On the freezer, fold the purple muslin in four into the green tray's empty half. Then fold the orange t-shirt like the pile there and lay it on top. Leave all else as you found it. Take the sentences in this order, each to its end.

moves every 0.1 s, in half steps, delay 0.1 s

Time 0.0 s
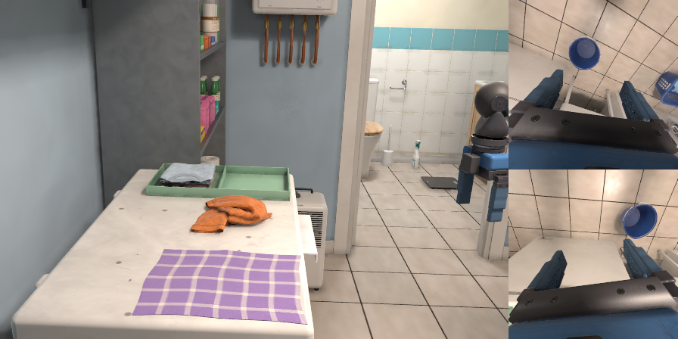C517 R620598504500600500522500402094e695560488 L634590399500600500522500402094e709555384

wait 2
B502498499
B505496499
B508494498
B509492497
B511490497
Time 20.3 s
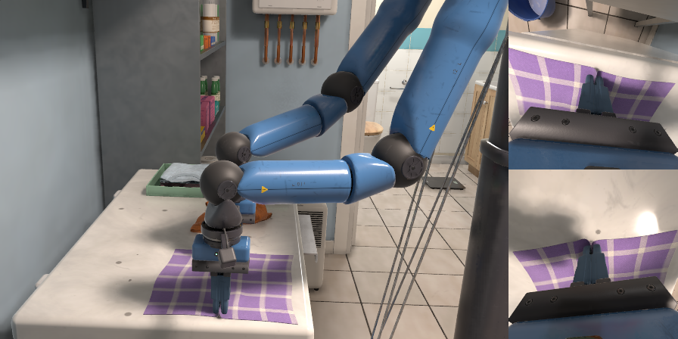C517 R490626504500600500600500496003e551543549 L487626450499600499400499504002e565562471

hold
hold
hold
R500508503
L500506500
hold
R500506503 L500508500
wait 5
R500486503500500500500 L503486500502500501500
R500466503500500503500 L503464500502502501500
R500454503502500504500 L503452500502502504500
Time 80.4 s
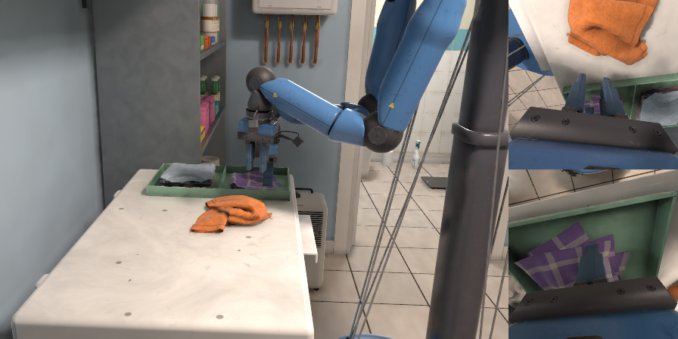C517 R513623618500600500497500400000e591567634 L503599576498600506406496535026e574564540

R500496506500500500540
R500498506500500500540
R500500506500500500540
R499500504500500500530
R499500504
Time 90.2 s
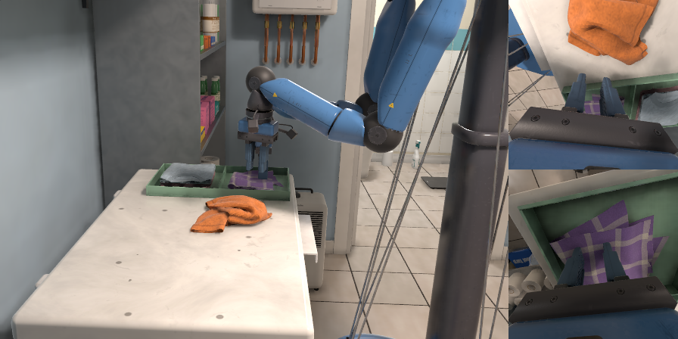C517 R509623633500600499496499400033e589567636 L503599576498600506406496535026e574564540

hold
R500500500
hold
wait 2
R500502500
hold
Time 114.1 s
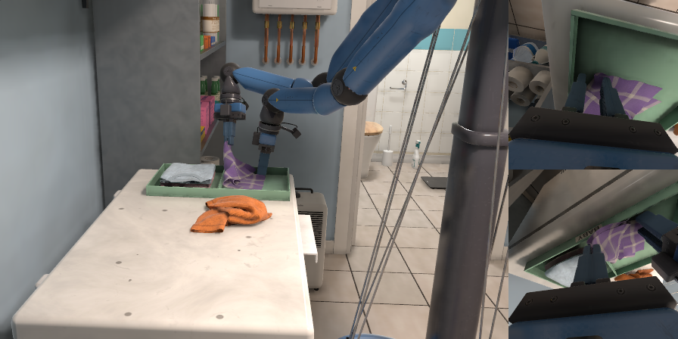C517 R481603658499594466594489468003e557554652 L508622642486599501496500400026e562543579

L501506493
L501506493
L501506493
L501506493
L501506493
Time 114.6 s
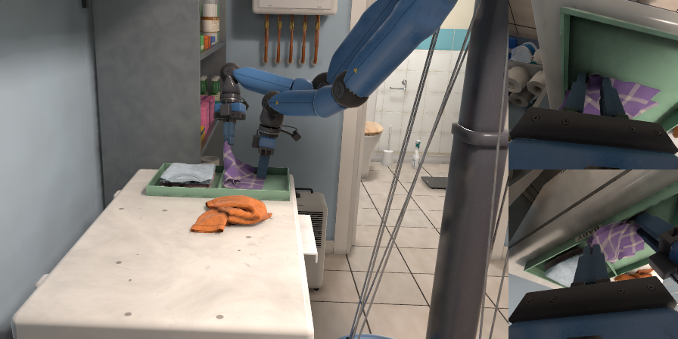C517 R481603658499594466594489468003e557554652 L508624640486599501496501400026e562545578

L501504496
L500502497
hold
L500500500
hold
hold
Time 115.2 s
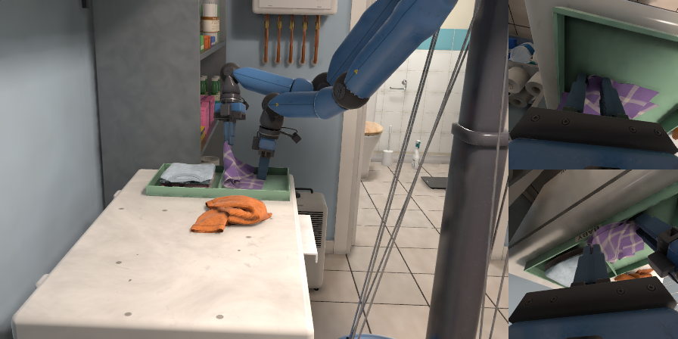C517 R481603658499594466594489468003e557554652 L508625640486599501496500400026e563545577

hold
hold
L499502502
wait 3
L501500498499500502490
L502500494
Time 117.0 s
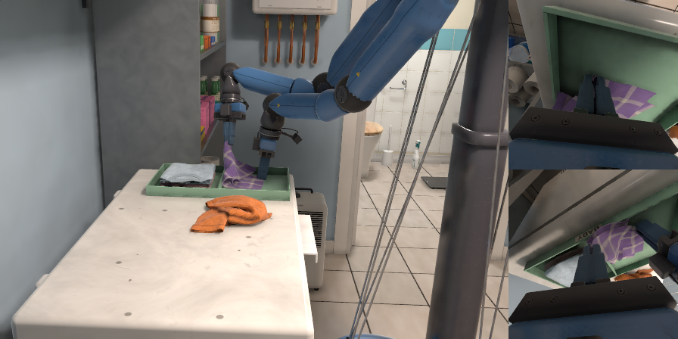C517 R481603658499594466594489468003e557554652 L509625638485599500496500400007e564547575

hold
L500502497
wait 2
R500500500
hold
L500502497
hold
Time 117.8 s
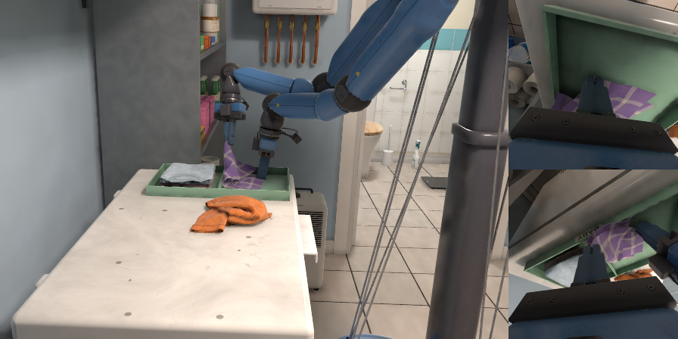C517 R481603658499594466594489468003e557554652 L508624637486599500496499400002e563547575

hold
hold
R503490503503498503500 L502486494501510496500
R506482505506496505500 L502472491499518492500
R509480505506494505500 L502464491498522493500
R510480504506494505500 L504462490498522493500
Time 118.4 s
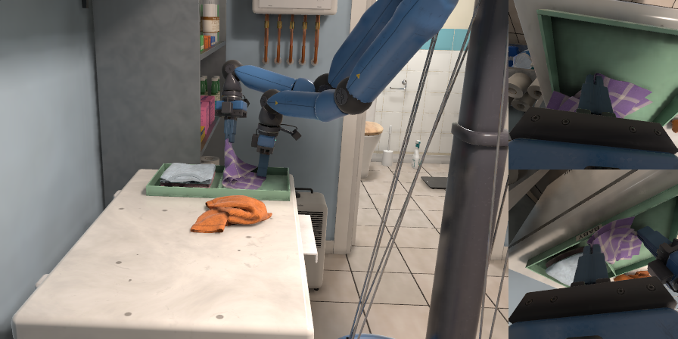C517 R482600659497595469595493470003e559555652 L509620636490599501485499401002e564548573

R509478505508494507500 L504464490498522493500
R509480505508494507500 L502466491498524493500
R512482505506494505500 L502468486497524497500
R516482503506494505500 L501470480496526502500
R519480503506494508500 L503470479495528506500
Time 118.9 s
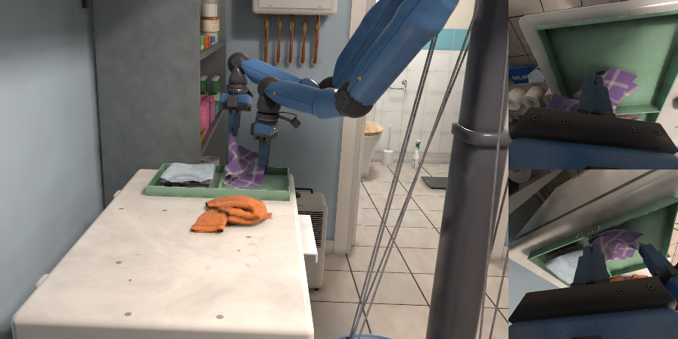C517 R485595660493597475597500475003e563558650 L509610632493600501463498407002e564550570

R521480500505494507500 L503470479496526507500
R518480500505494507500 L504470480498526506500
R517482502505494507500 L501470480498528506500
R519482503505494507500 L501472480496528507500
R519484503506494508500 L501472480496526507500
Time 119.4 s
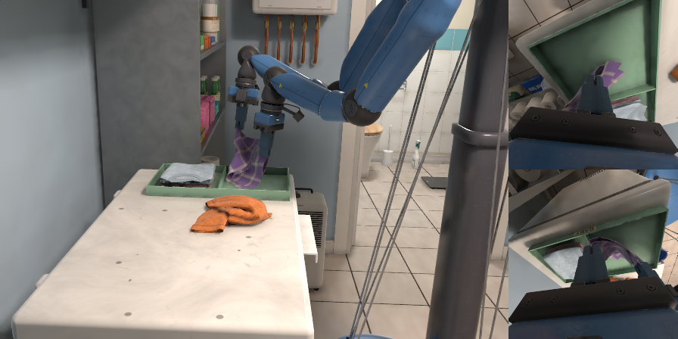C517 R490590661488597478598507480003e568560649 L510603627488599501442493419002e567554566

R517482502506494508500 L503472479495526506500
R518480500505494507500 L503470479495526506500
R523482498506494508500 L504470477495526506500
R525484498508494509500 L506472471495526506500
R527486497506496508500 L506474468493526508500
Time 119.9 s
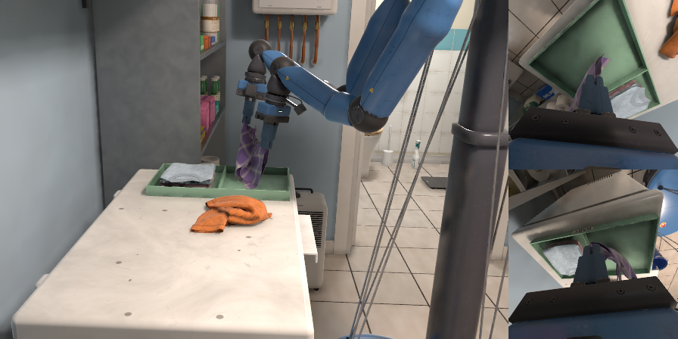C517 R496585661481597484598517487003e575563646 L511594620481598500423485438002e572558561

R530484497506496508500 L506474468493526508500
R528484498506496511500 L506472471493526508500
R527484497506496511500 L506472471493526508500
R527484497508496509500 L506474471492526506500
R527484497508496509500 L505474470492526506500
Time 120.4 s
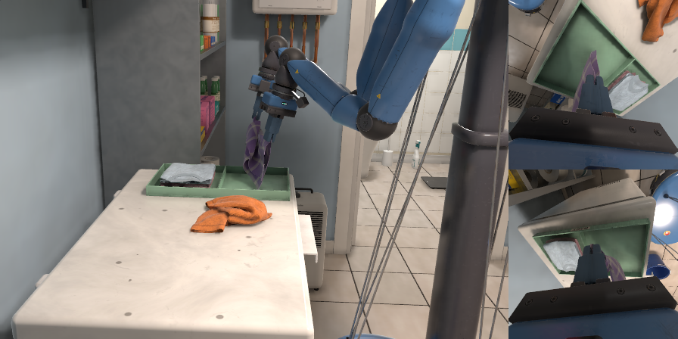C517 R504581660473596490596527492003e585566643 L512587612474597500411476460002e576561555

R527484497505496510500 L505472470493526508500
R528484495505496510500 L506474468493526508500
R530488484508498509500 L512478462492524509500
R535494472509500508500 L517484453491522508500
R539496465508502507500 L519484448491522508500
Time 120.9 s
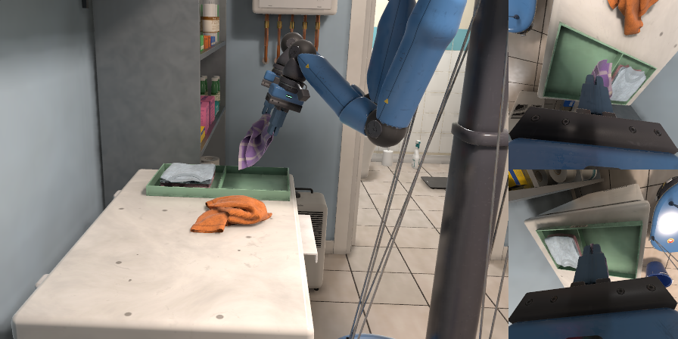C517 R511578657465594494594535496003e593567640 L514581603467595501407468482002e579563551

R537496463508502507500 L518484446491520511500
R536496465508502507500 L518486449491520511500
R534496464508502507500 L516486451492520509500
R524498457505500504500 L512492447495512506500
R512500450 L507498440
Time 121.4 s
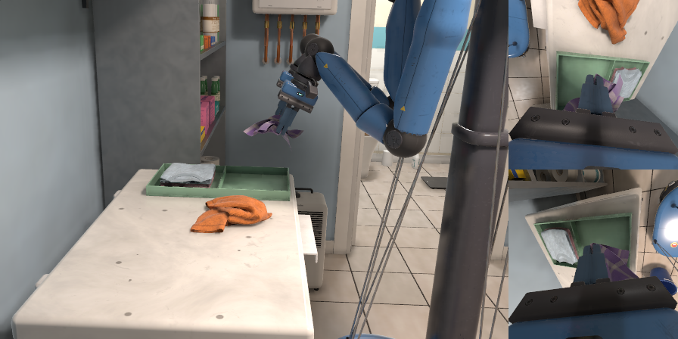C517 R521576645459591501591541497003e611567636 L519577588459591502409459503002e590567538

R505500443 L504500437
R503500442 L504500437
R505500443502500501500 L506502439
R506500441 L506502439499498502500
R507500443 L506500439
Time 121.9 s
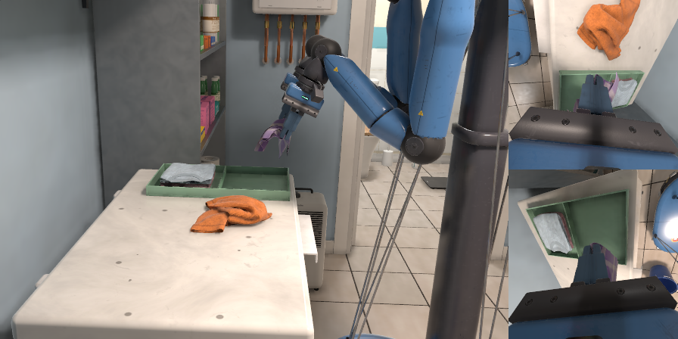C517 R523577629459591502591541498003e613567638 L521577571459591503409459503002e598568530

R507500443499502502500 L506500439
R506500441 L506500439497498500500
R505500446500500500500 L506502441
R502500467 L503502463499498502500
hold
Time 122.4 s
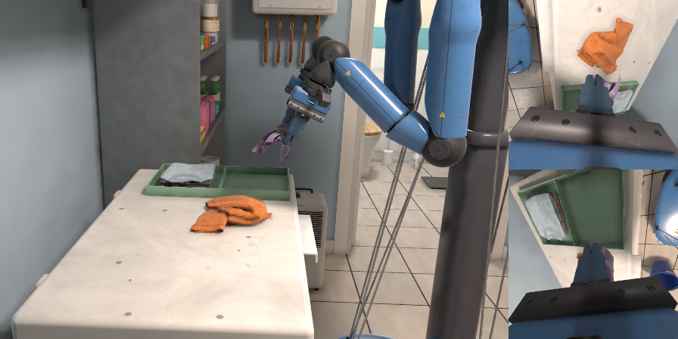C517 R524576615458591501591542497003e611567640 L522577558458591502409458503002e605567526

hold
hold
L498500499
hold
hold
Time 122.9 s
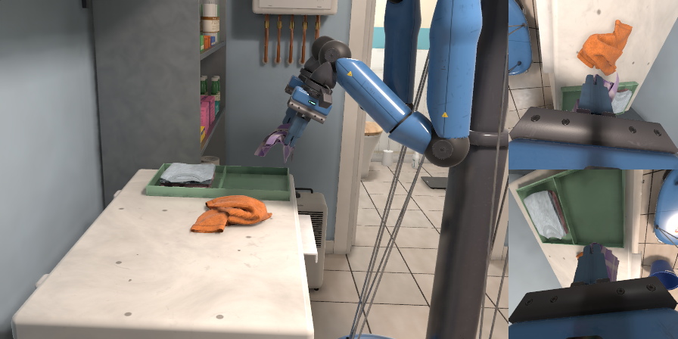C517 R524576615458591501591542497003e610567640 L522577557458591502409458503002e606567525

hold
hold
hold
hold
hold
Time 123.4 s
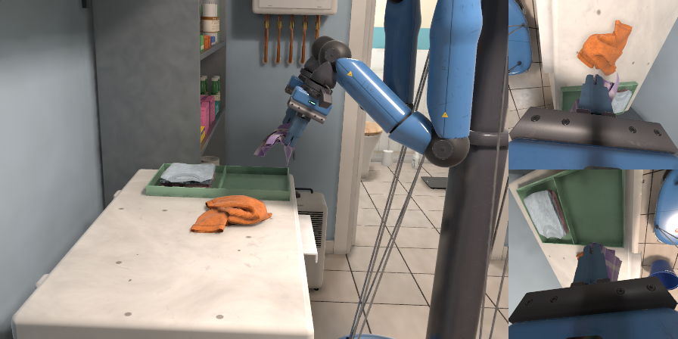C517 R524576615458591501591542497003e610567640 L522577557458591502409458503002e606567525

hold
hold
hold
hold
hold
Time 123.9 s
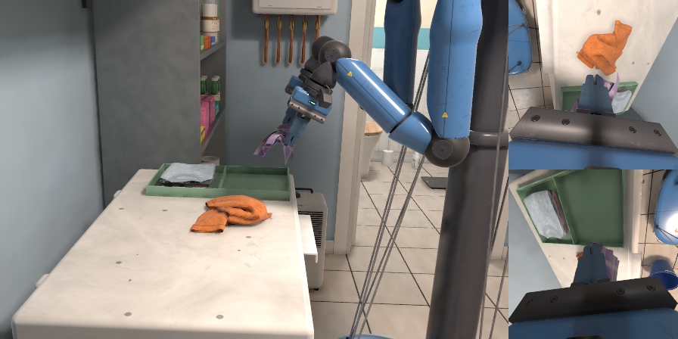C517 R524576615458591501591542497003e610567640 L522577557458591502409458503002e606567525

hold
hold
hold
hold
R498498496 L498496506497498500500
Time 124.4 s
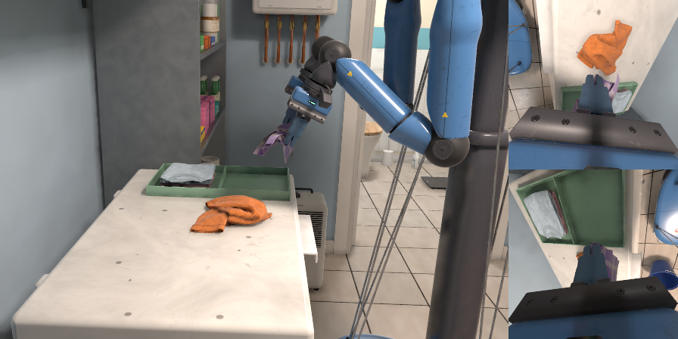C517 R524576615458591501591542497003e610567640 L522577557458591502409458503002e606567525

R498494490502502501500 L497492513
R498496493 L498494511
hold
hold
hold
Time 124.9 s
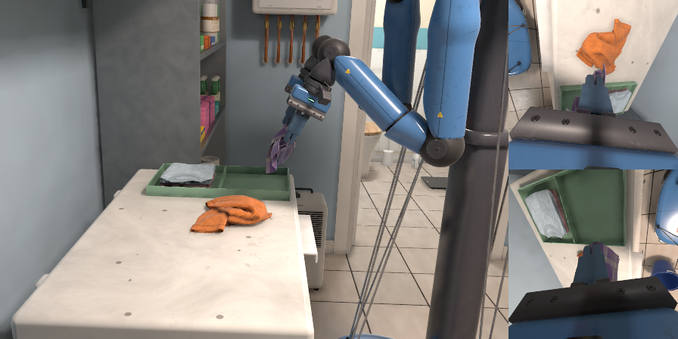C517 R524576614458591502590542497003e609567640 L522576559458591501409458503002e604567526

hold
hold
hold
B500502500
B500508500
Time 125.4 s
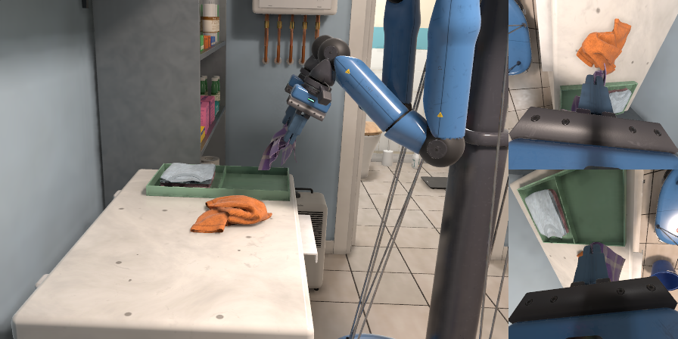C517 R524576614458591502591542497003e609567640 L522576559458591501409458503002e604567526

B500519500
L500500494500500500500 B500530500
B500539500
L499500489 B500546500
B500550500
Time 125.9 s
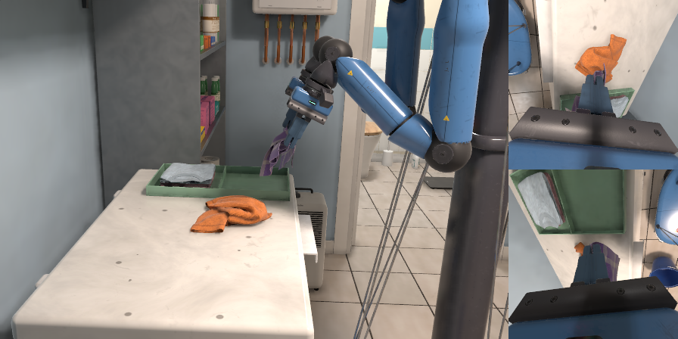C517 R523576597458591502590542497003e608567623 L521576542458591500409458503002e603567509

B500551500
B500549500
B500546499
B500540499
B500532500
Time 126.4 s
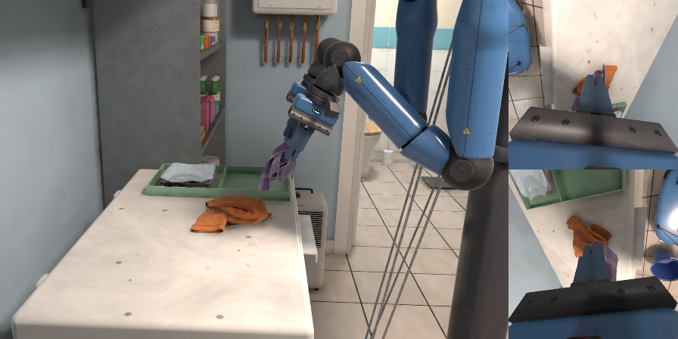C517 R522576570458591502591542497003e607567596 L520576515458591501409458503002e602567483

B500523501
B500512500
hold
hold
hold
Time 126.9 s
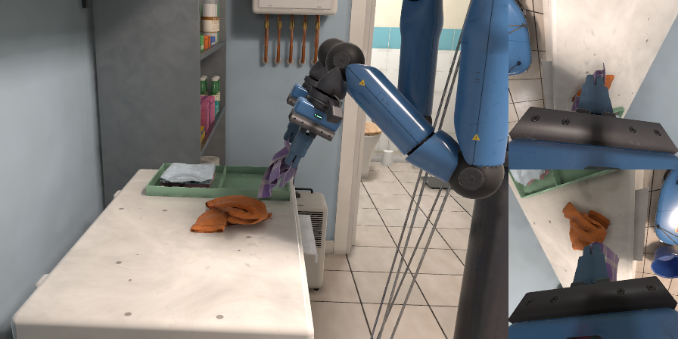C517 R522576563458591502591542497003e607567590 L520576509458591501409458503002e602567476

hold
hold
hold
B500500500
hold
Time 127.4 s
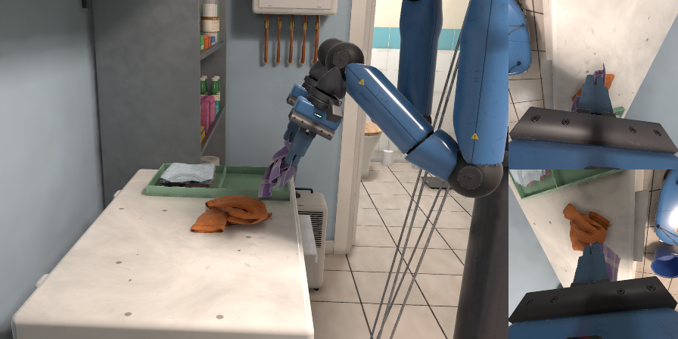C517 R522576563458591502590542497003e607567590 L520576509458591501409458503002e602567476

hold
hold
hold
hold
hold
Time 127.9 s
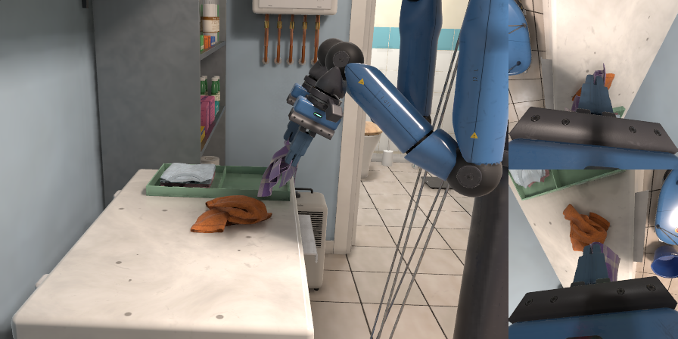C517 R522576564458591502590542496003e607567590 L520575510458591501409458503002e602567477

hold
hold
R488498477500502500500 L486498480
R478496452500504500500 L470496458503500500500
R473494440500506497500 L462496449504500498500
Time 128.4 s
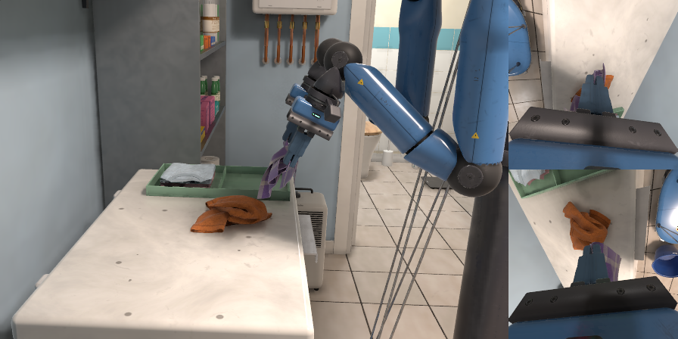C517 R520575559458591503590542495003e602568588 L517575506458591502409458503002e601568478

R473494437500506497500 L464496447
R473494440500504500500 L464496447501502498500
R475494444500504500500 L465496451503502500500
R475494444498506499500 L467496453503500500500
R476494442498506499500 L465494451
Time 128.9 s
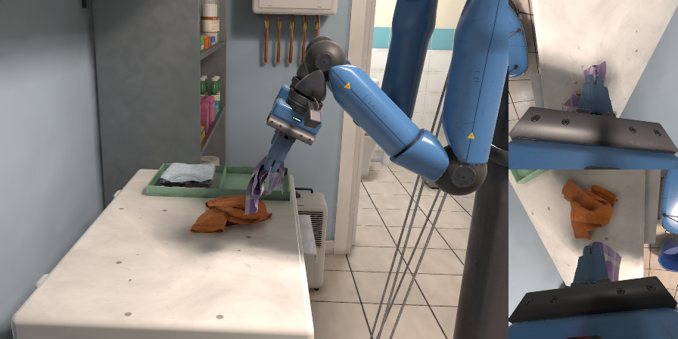C517 R513574544459591505591541491003e591567581 L508574493459591505409459503002e596568480

R472496438496506499500 L462496446500496497500
R467496434491504498500 L458498442498494496500
R466496433490504496500 L453498441497492497500
R467498431491506498500 L453496441496492499500
R467498434491506498500 L455496442496492499500
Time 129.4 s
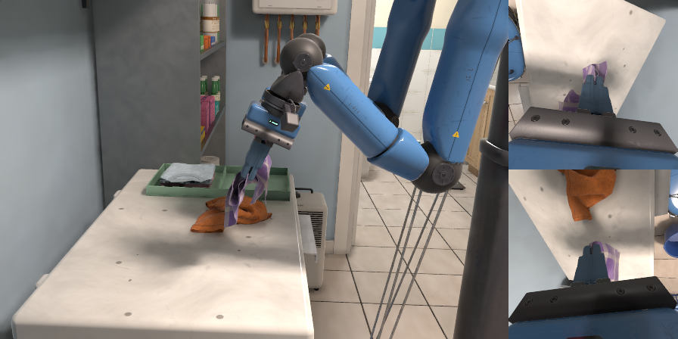C517 R503573525462592502591538483003e577562567 L495574476462592502408462498002e582566479

R470496440490504499500 L459496446496492499500
R483496461493502499500 L476496466
L492498488498498499500
hold
hold
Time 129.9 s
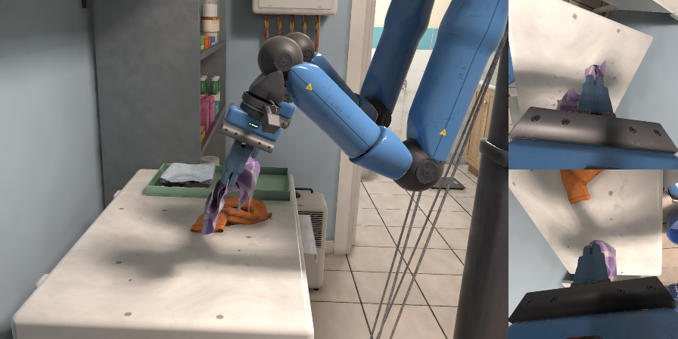C517 R499573516463593498591536479003e573560563 L489573468463593498407463495002e575565477

hold
hold
hold
hold
hold
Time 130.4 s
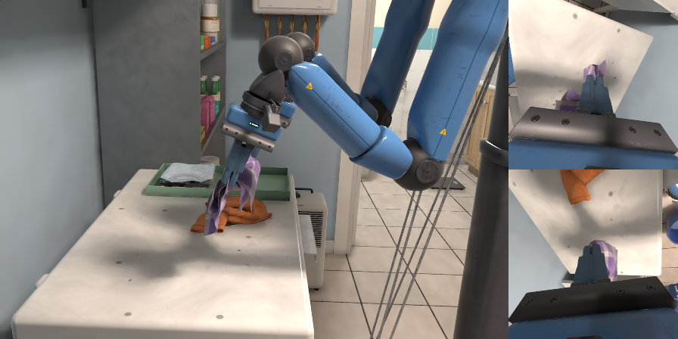C517 R499573516463593498591536479003e573560563 L489573468463593498407463495002e575565477

hold
hold
hold
hold
hold
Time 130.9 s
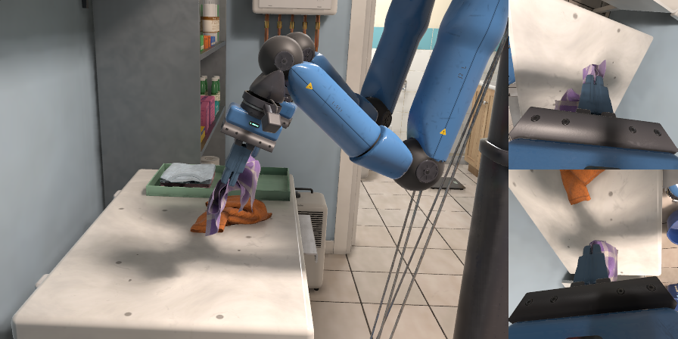C517 R499573516463593498591536479003e573560563 L489573468463593498407463495002e575565477

hold
hold
hold
hold
hold
R496498502493514499500 L503498503497504500500
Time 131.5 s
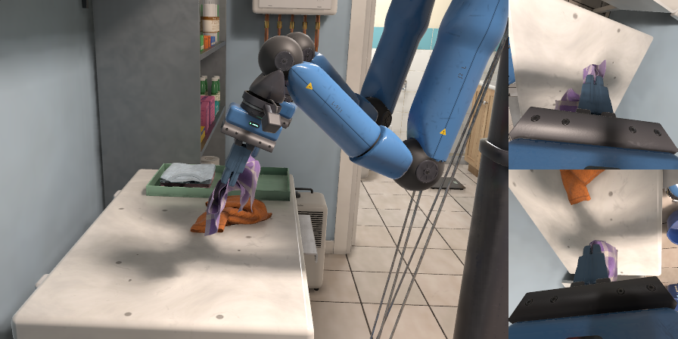C517 R499573516463593498591536479003e573560563 L489573468463593498407463495002e575565477

R493496502486528501500 L505496504493508502500
R490496502483534501500 L503494505493510502500
R492496503484532500500 L503494505493512502500
R492494503483532498500 L505496504493512502500
R492494503482532500500 L505496504493512502500
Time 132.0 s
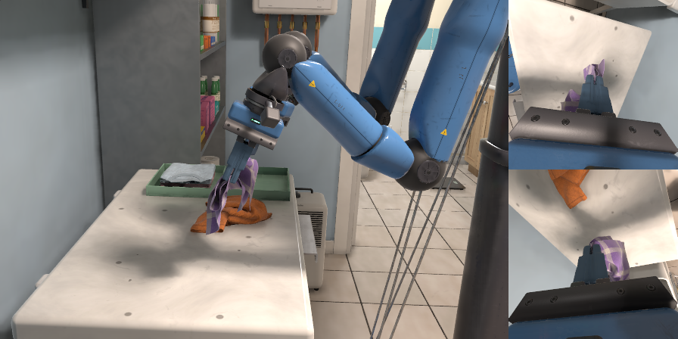C517 R497572517462592495580530449003e572559563 L490572470461592496408462507002e577565478

R492494503483532501500 L505494504493512502500
R492496503484532500500 L505494504492510501500
R492496501484532500500 L503496505492510501500
R490496502484532500500 L503496505493512502500
R492494503483532501500 L505494504492512503500
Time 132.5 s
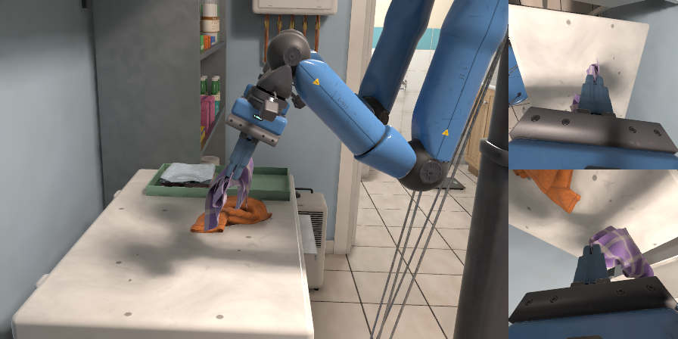C517 R495571518460592493563522425003e571559564 L491571471460591494409461518002e578566478

R492494503483532501500 L505494504492510503500
R492496503483532498500 L505496504493510502500
R492496503483532498500 L505496504492512501500
R490494502483532501500 L503494505492512501500
R490494502483532501500 L503494505493510502500
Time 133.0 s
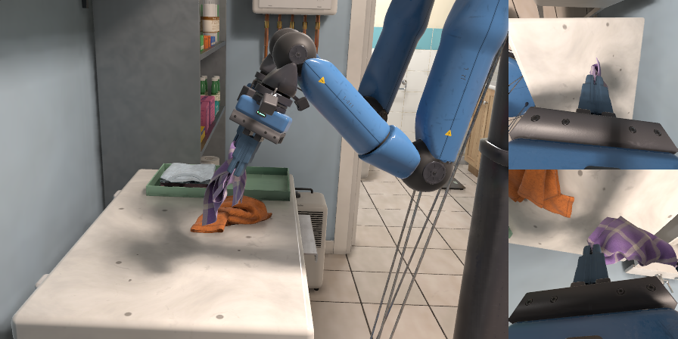C517 R492569519458590491534506406003e571560565 L492570472457590491413462532002e580566479

R492496503484532500500 L505496504493510502500
R492496503484532500500 L505496504493512502500
R492496501483532498500 L506496502494510500500
R490498496484530497500 L507498501494510500500
R488500495484530497500 L506500500496510499500
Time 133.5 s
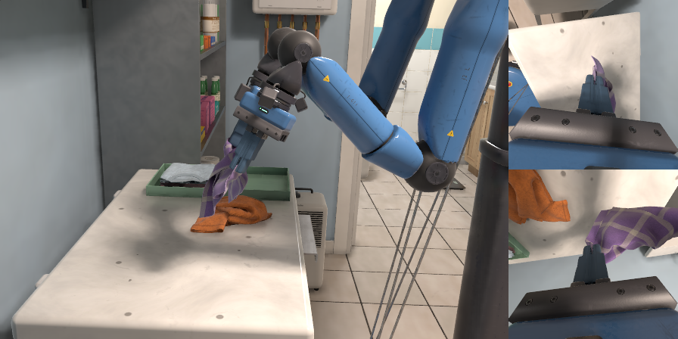C517 R489569519456589490504491400003e570559565 L493569473455589490417463542002e582567479

R490500496484532497500 L504500498496508499500
R491500495484532497500 L504500498496508499500
R491500495484532497500 L506500500494510500500
R490498496484532497500 L507498501494510500500
R490498496484530497500 L507498501496508499500
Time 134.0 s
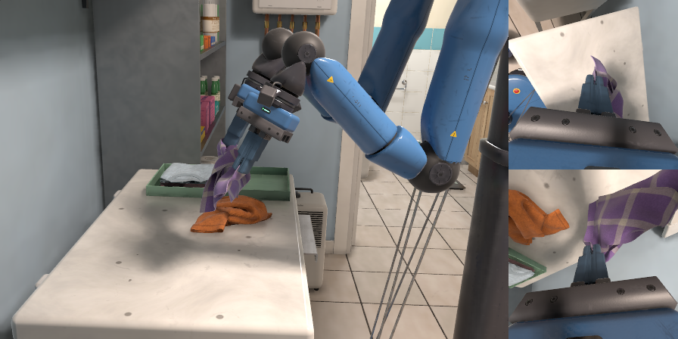C517 R486569518456589490474477406003e568558563 L495569473455588490421465551002e584567479

R490498496484530497500 L506500500496508499500
R490500496484532497500 L504500498496508499500
R490500496483532498500 L506500500496510499500
R490500496484532497500 L507500498494510500500
R490498496484532497500 L507500498493508499500
